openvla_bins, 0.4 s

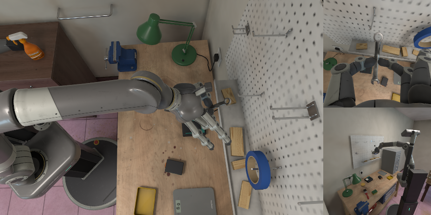R 161 3 707, 73 14 67, 14 93 -35, 6, tips 0 -17 157, 30 116 164, 0 12 160, -30 117 163. Camera 1281, -4 -34 -94

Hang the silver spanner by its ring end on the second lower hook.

147 126 124 128 128 128 0 128 128 128 128 128 128 128 128 128 128 128 128
